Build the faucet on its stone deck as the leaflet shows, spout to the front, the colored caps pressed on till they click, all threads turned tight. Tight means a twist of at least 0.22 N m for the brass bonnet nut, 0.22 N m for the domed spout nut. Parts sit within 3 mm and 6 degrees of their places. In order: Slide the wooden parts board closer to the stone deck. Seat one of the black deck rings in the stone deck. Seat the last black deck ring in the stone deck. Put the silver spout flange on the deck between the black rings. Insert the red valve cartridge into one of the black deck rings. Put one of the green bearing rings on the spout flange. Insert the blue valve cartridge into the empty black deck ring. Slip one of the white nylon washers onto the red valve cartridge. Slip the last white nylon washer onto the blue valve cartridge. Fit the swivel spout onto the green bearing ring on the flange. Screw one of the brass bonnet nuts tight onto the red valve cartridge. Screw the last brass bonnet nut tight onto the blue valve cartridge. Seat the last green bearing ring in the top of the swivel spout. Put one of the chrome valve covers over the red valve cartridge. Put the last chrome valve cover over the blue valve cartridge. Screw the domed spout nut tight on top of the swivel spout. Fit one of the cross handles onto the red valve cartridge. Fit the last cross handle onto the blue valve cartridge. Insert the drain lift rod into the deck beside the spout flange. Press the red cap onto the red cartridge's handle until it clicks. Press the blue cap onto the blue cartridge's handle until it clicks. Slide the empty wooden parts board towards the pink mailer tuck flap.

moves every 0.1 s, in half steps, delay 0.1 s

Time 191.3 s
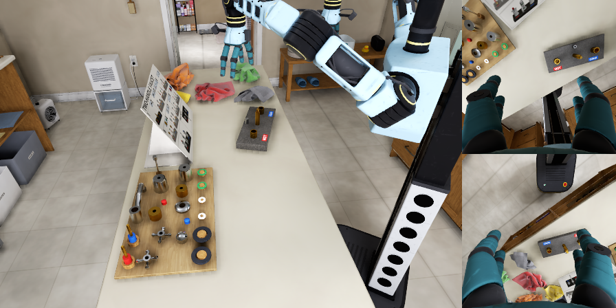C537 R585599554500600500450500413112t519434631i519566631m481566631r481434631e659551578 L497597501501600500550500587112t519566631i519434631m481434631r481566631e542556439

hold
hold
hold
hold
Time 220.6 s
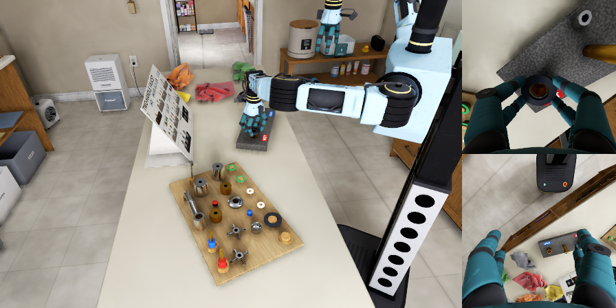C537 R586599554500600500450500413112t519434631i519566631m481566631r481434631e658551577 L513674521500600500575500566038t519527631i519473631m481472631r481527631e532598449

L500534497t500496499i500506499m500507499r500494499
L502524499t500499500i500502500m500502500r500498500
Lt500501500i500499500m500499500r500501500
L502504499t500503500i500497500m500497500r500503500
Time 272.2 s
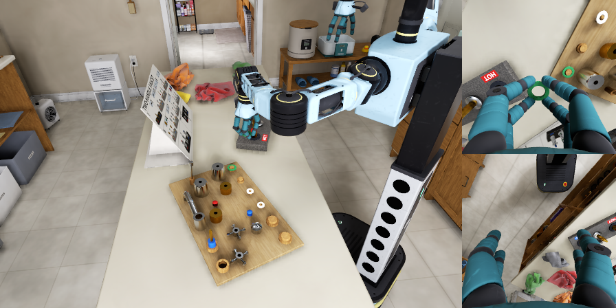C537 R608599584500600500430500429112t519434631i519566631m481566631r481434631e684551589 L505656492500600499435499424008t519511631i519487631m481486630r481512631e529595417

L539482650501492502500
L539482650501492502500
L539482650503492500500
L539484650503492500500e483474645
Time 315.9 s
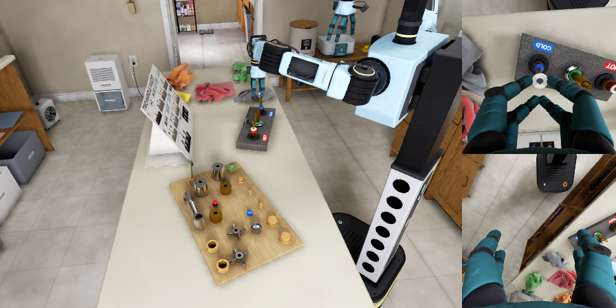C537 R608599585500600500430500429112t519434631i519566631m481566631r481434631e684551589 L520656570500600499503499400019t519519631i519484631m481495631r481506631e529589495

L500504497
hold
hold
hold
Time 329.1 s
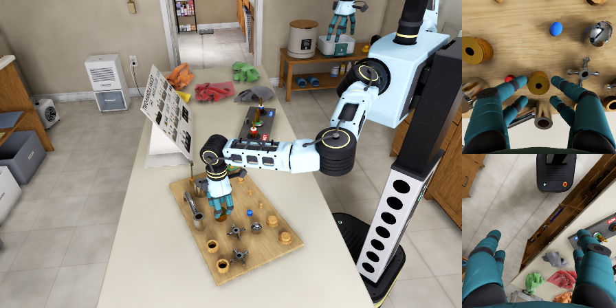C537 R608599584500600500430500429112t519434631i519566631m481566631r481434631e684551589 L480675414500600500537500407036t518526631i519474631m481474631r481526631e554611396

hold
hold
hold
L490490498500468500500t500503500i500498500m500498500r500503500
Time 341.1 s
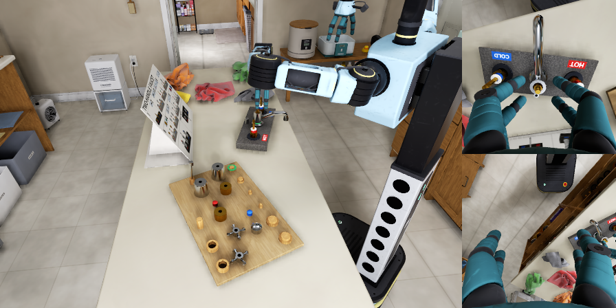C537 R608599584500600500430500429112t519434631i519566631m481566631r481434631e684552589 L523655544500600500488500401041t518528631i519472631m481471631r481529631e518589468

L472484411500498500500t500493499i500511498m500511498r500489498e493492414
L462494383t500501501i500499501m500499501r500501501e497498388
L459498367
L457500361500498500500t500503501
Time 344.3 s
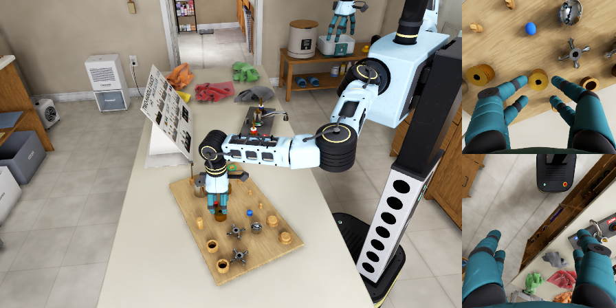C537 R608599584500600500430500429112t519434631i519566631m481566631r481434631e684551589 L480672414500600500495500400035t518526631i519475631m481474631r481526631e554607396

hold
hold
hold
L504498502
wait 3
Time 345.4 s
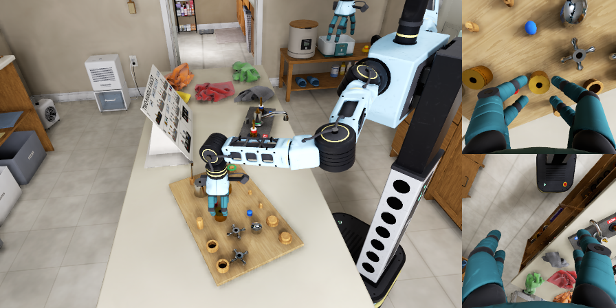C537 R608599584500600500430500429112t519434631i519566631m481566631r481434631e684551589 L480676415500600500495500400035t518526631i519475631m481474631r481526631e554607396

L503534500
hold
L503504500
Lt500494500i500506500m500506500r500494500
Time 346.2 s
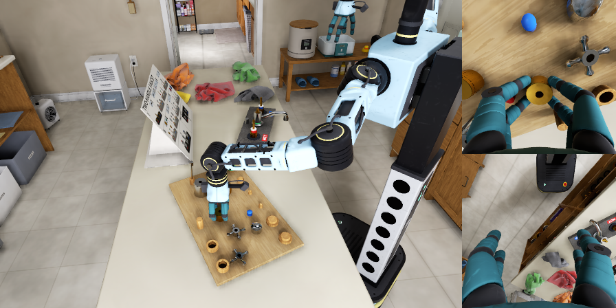C537 R608599584500600500430500429112t519434631i519566631m481566631r481434631e684551589 L480682415500600500495500400025t518521631i519480631m481479631r481521631e552607397

Lt500500499i500501500m500506500r500497500
Lt500495498i500508497m500507497r500493497
Lt500491496i500515494m500514494r500486494
Lt500490496
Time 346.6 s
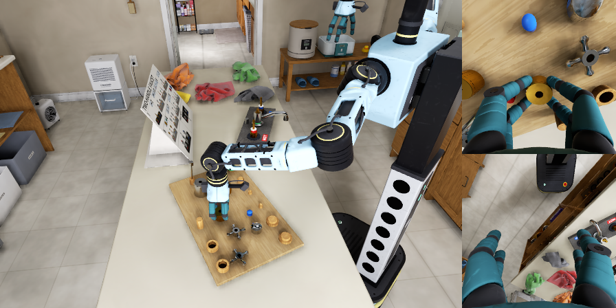C537 R608599584500600500430500429112t519434631i519566631m481566631r481434631e684551589 L480682415500600500495500400020t518518631i519483631m481483631r481518631e552607397

Lt500491497
hold
hold
L504474505
L507452512
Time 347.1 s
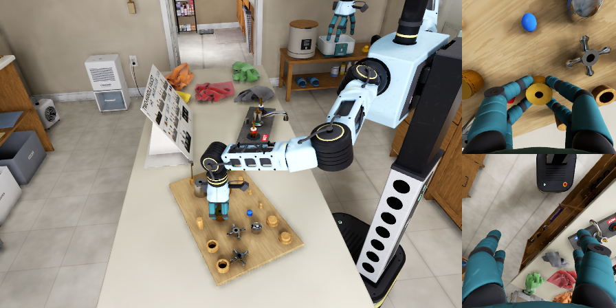C537 R608599584500600500430500429112t519434631i519566631m481566631r481434631e684551589 L480682415500600500495500400018t519517630i519483631m481484631r481517630e552607397

L515438540e509502495
L525438570e507502496
L534444599t500490497i500515494m500514494r500486495e500502500
L539452618t500489496i500517493m500516493r500484494e491500505
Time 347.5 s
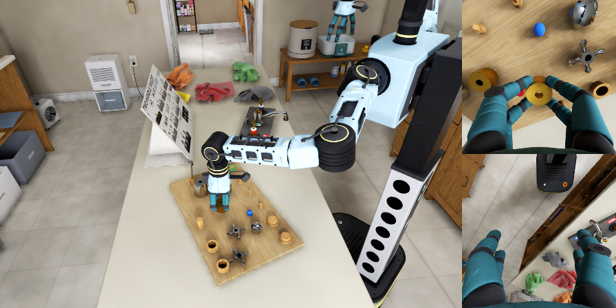C537 R608599584500600500430500429112t519434631i519566631m481566631r481434631e684551589 L482675420500600500495500400018t519517630i519483631m481484631r481517630e554607396

L543456629t499488496i500519492m500518492r500483493
L545460635
L546462636502498499500
L546462636
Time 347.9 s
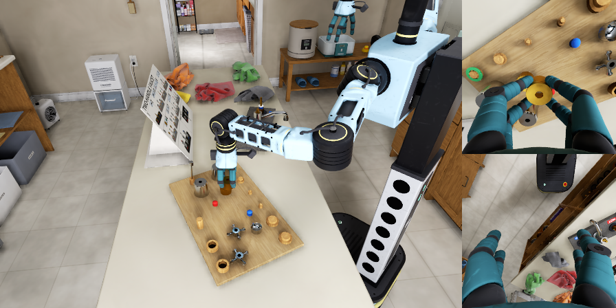C537 R608599584500600500430500429112t519434631i519566631m481566631r481434631e684551589 L488668439500600499495499400017t519517630i519484631m481484630r481516630e552607397

L546462636
L546460636
L546460636
L546460636
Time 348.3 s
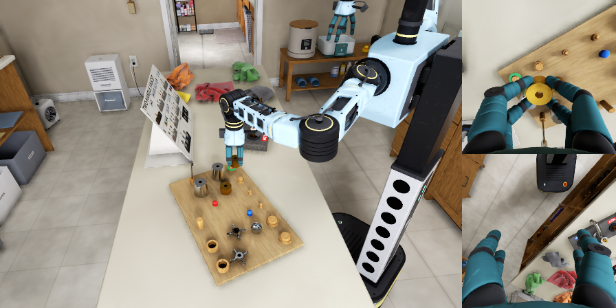C537 R608599584500600500430500429112t519434631i519566631m481566631r481434631e684551589 L494662460500600499496499400017t519517630i519484631m481484630r481516630e544603402

L548462635
L548462635
L546462636
L546462636e436454598
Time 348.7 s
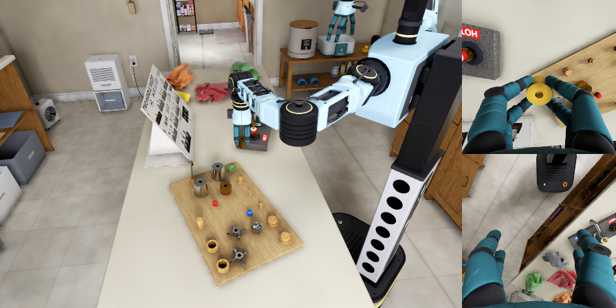C537 R608599584500600500430500429112t519434631i519566631m481566631r481434631e684551589 L501656481500600499496499400017t519517630i519484631m481484630r481516630e533598412

L546462636502498499500
L545460635
L543464629
L542474619
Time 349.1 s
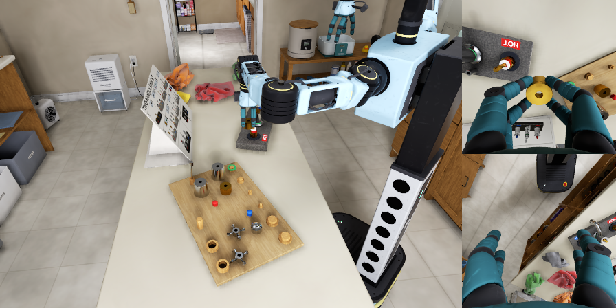C537 R608599584500600500430500429112t519434631i519566631m481566631r481434631e684551589 L507650502500600499497499400017t519517630i519484631m481484630r481516630e523591428

L534500594
L526524565
L514534535e492498538
L507530515
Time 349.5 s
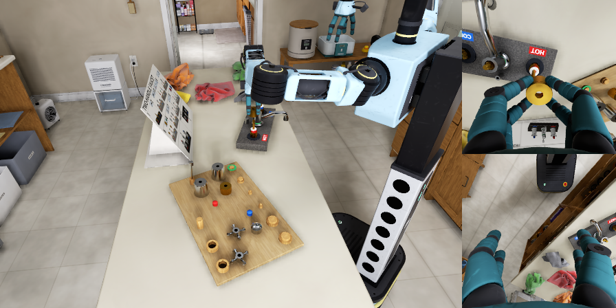C537 R608599585500600500430500429112t519434631i519566631m481566631r481434631e684551589 L512649519500600499497499400017t519517630i519484631m481484630r481516630e518587443

L503520503
hold
L503504500
L503500500501500502500
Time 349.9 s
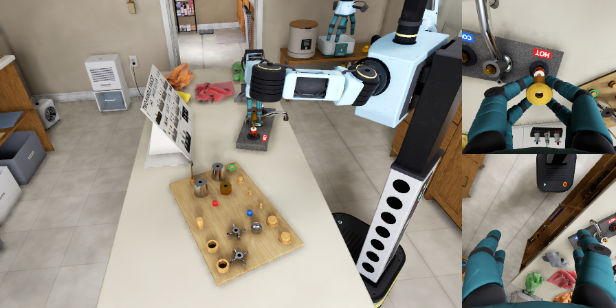C537 R608599584500600500430500429112t519434631i519566631m481566631r481434631e684551589 L513653521501600500497500400017t519517630i519484631m481484630r481516630e518587445

Li501519492m501517493r501483493
L502498499i501519492m501517493r501483493
Li501519492m501517493r501483493
Li501519492m501517493r501483493
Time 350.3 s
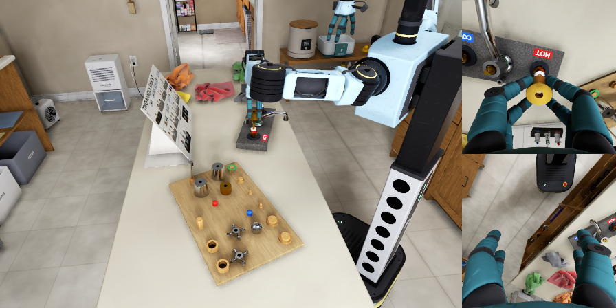C537 R608599584500600500430500429112t519434631i519566631m481566631r481434631e684551589 L513654521500600500497500400017t519517630i519484631m481484630r481516630e518587445

Li501519492m501517493r501483493
Li501519492m501517493r501483493
Li501519492m501517493r501483493
Li501519492m501517493r501483493
L502498499i501519491m501517492r501483493
Li501519491m501517492r501483493
Li502519492m502517493r502483493
L502500499i502518492m502517493r502483493
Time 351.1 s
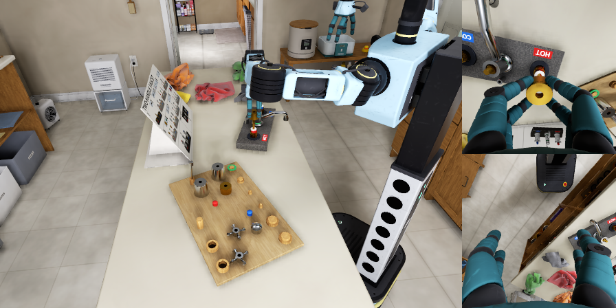C537 R608599584500600500430500429112t519434631i519566631m481566631r481434631e684551589 L513654521500600500497500400017t519517631i519484631m481484630r481516630e518587445

Li502518492m502517493r502483493
Li502518492m502517493r502483493
Li502518492m502517493r502483493
L502500499i502518492m502517493r502483493
L502508499i502518492m502517493r502483493
L502516499i502518492m502517493r502483493
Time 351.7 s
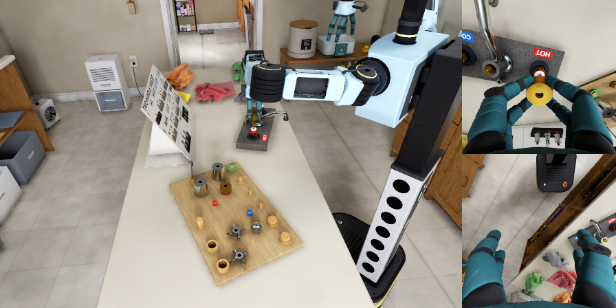C537 R608599584500600500430500429112t519434631i519566631m481566631r481434631e684551589 L513654521500600500497500400017t519517631i519484631m481484630r481516630e518588445

L502524499i502518492m502517493r502483493
L502530499i502518492m502517493r502483493
L503540497i502518492m502517493r502483493
L502546499i502518492m502517493r502483493
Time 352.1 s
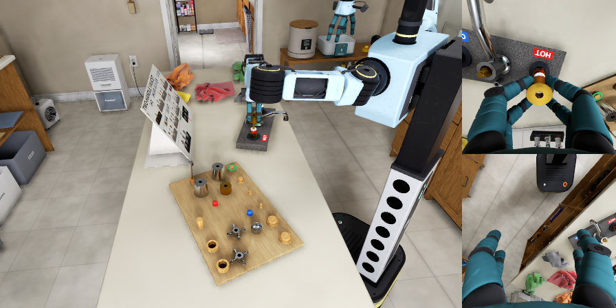C537 R608599584500600500430500429112t519434631i519566631m481566631r481434631e684551589 L513658521500600500497500400017t519517631i519484631m481484630r481516630e517589445

L503550497i502518492m502517493r502483493
L502546499i502518492m502517493r502483493
L502540499i502518492m502517493r502483493
L502528499500476500500i502518492m502517493r502483493
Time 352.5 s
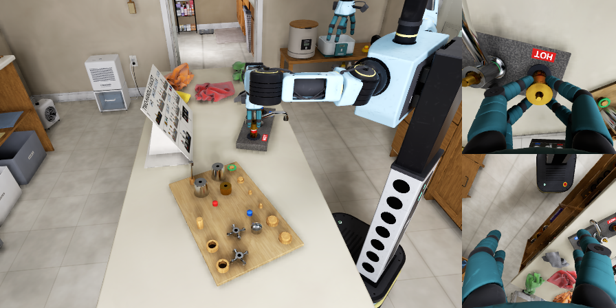C537 R608599584500600500430500429112t519434631i519566631m481566631r481434631e684551589 L513665521500600500497500400017t519517631i519484631m481484630r481516630e517591446

L503518497500432500500i502518492m502517493r502483493e499500508
L502508499500390500500i502518492m502517493r502483493
L503502500500364500500i502518492m502517493r502483493
L502500499500354500500i502518492m502517493r502483493
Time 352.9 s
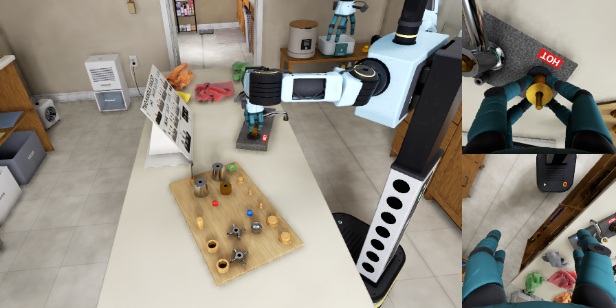C537 R608599584500600500430500429112t519434631i519566631m481566631r481434631e684551589 L513669521500600500533500406017t519517631i519484631m481484630r481516630e517592447

L502500499500352500500i502518492m502517493r502483493e500498503
L502500499500350500500i502518492m502517493r502483493
L502500499501350502500i502518492m502517493r502483493
L502500499500350500500i502518492m502517493r502483493e500498503
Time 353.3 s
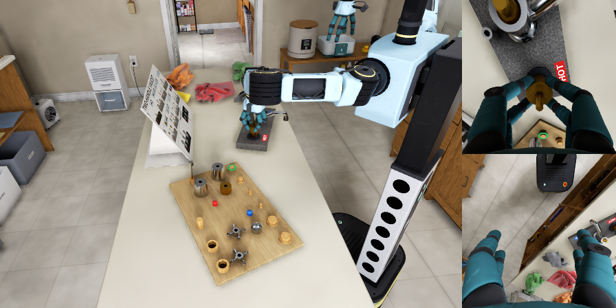C537 R608599584500600500430500429112t519434631i519566631m481566631r481434631e684551589 L513670521500600500591500459017t519517631i519484631m481484630r481516630e517592447

L502500499500350500500i502518492m502517493r502483493
L502500499500350500500i502518492m502517493r502483493
L503500497500350500500i502518492m502517493r502483493e500500503
L503500497500350500500i502518492m502517493r502483493
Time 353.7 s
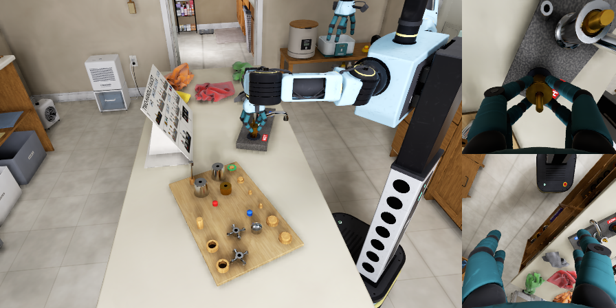C537 R608599584500600500430500429112t519434631i519566631m481566631r481434631e684551589 L513670521500600500592500538017t519517631i519484631m481484630r481516630e517592448

L502500499500350500500i502518492m503517493r503483493
L502500499500374500500i503518492m503517493r503483493e500500506
L502500499498418501500i503518492m503517493r503483493
Li503518492m503517493r503483493
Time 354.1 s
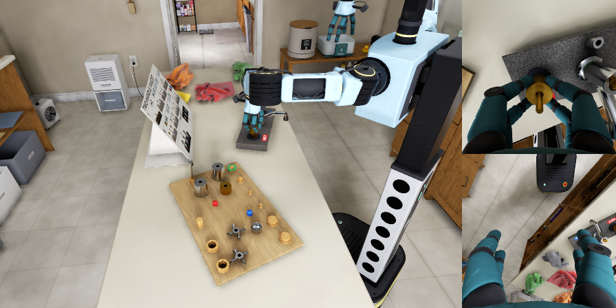C537 R608599584500600500430500429112t519434631i519566631m481566631r481434631e684551589 L513671521501600500540500592016t519517631i519484631m481484630r481516630e517593447

Li503518492m503517493r503483493
L502498499501496502500i503518492m503517493r503483493
Li503518492m503517493r503483493
Li503518492m503517493r503483493
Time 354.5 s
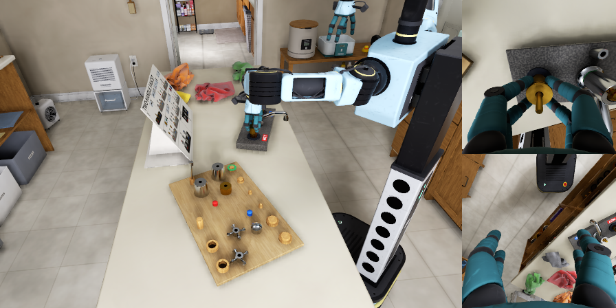C537 R608599584500600500430500429112t519434631i519566631m481566631r481434631e684551589 L513671521500600500530500595016t519517631i519484631m481484630r481516630e517592448

Li503518492m503517493r503483493
Li503518492m503517493r503483493
L502500499500504500500i503518492m503517493r503483493
L502500499500514500500i503518492m503517493r503483493
L503502500500532500500i503518492m503517493r503483493
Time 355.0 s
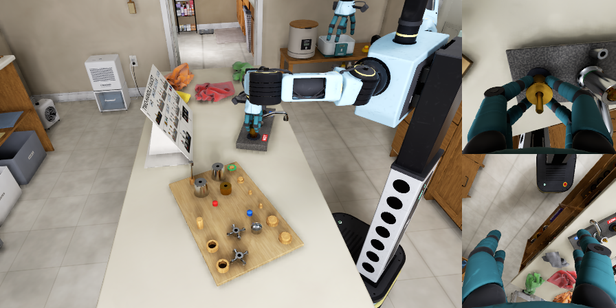C537 R608599584500600500430500429112t519434631i519566631m481566631r481434631e684551589 L513671521500600500530500595016t519517631i519484631m481484630r481516630e517592447

L503502500500556500500i503518492m503517493r503483493
L500500500500588500500i503518492m503517493r503483493
L500500500500614500500i503519492m503517493r503483493e500500506
L500500500500632500500i503518492m503517493r503483493
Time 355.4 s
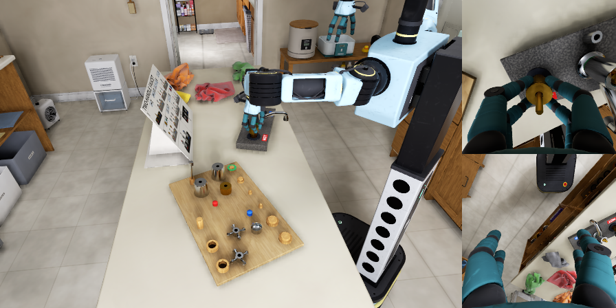C537 R608599584500600500430500429112t519434631i519566631m481566631r481434631e684551589 L513671521500600500560500580016t519516631i519484631m481484630r481516630e517593447

L502500499500640500500i503518492m503517493r503483493
L502500499500642500500i503518492m503517493r503483493e500500503
L502500499500644500500i503518492m503517493r503483493
L503500500500644500500i503518492m503517493r503483493
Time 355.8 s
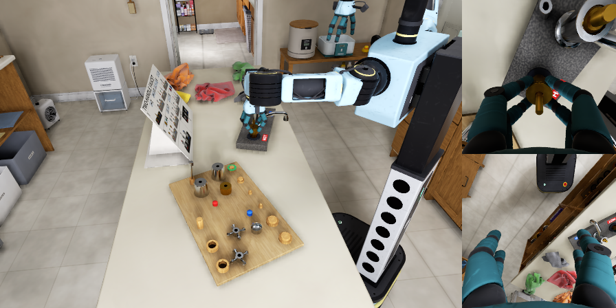C537 R608599584500600500430500429112t519434631i519566631m481566631r481434631e684551589 L513671521500600500598500518016t519516631i519484631m481484630r481516630e517593447

L503500500500644500500i503518492m503517493r503483493e500500506
L503500500500644500500i503518492m503517493r503483493
L502500499500644500500i503518492m503517493r503483493
L502500499500646500500i503518492m503517493r503483493e500500503
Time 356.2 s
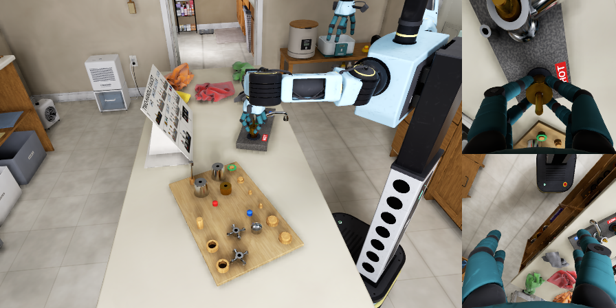C537 R608599584500600500430500429112t519434631i519566631m481566631r481434631e684551589 L513671521500600500582500443016t519516631i519484631m481484630r481516630e517593448

L502500499500646500500i503518492m503517493r503483493
L502500499500644500500i503518492m503517493r503483493
L502500499500644500500i503518492m503517493r503483493e500498506
L502500499500644500500i503518492m503517493r503483493
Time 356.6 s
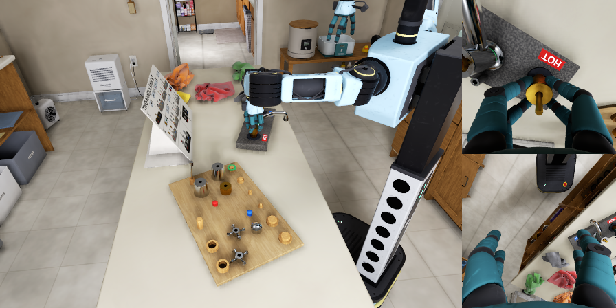C537 R608599584500600500430500429112t519434631i519566631m481566631r481434631e684551589 L513671521500600500518500402016t519516631i519484631m481484630r481516630e517593447

L502500499500644500500i503518492m504517493r504483493
L502500499501644502500i504518492m504517493r504483493e500500503
L502500499501644502500i504518492m504517493r504483493
L502500499501644502500i504518492m504517493r504483493
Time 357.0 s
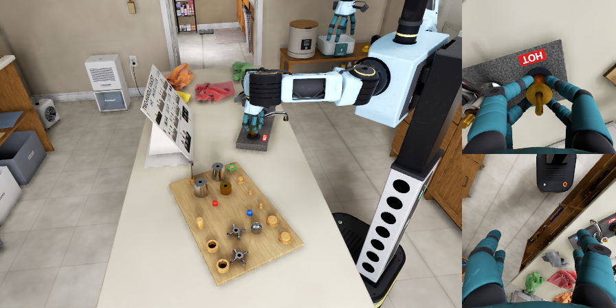C537 R608599584500600500430500429112t519434631i519566631m481566631r481434631e684551589 L513671521500600500443500418016t519516631i519484631m481484630r481516630e517593448

L502500499500644500500i504518492m504517493r504483493e500500503
L502500499500644500500i504518492m504517493r504483493
L502500499500646500500i504518492m504517493r504483493
L502500499500646500500i504518492m504517493r504483493e500500503
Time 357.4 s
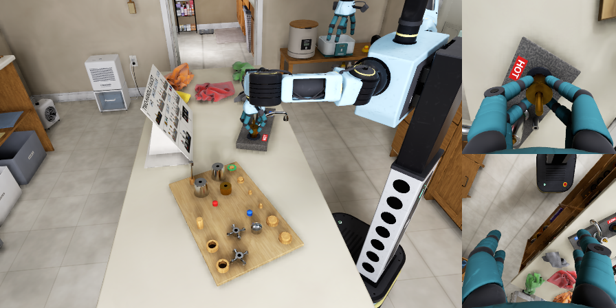C537 R608599584500600500430500429112t519434631i519566631m481566631r481434631e684551589 L513671521500600500402500482016t519516631i519484631m481484630r481516630e517593448

L502500499500644500500i504518492m504517493r504483493
L502500499501644502500i504518492m504517493r504483493e500498503
L502500499501644502500i504518492m504517493r504483493
L502500499500644500500i504519492m504517493r504483493
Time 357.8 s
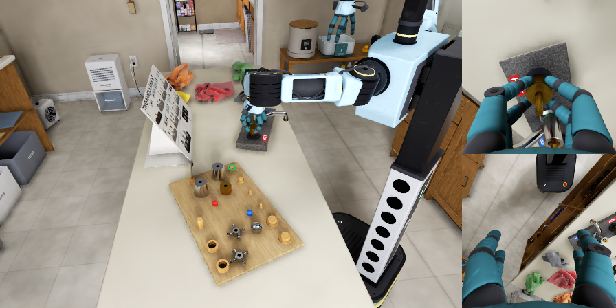C537 R608599584500600500430500429112t519434631i519566631m481566631r481434631e684551589 L513671521500600500413500549016t519516631i519484631m481484630r481516630e517593448

L500500500500638500500i504518492m504517493r504483493e500500503
L500500500500600500500i504518492m504517493r504483493
L500500500500558500500i504518492m504517493r504483493
Li504519492m504517493r504483493
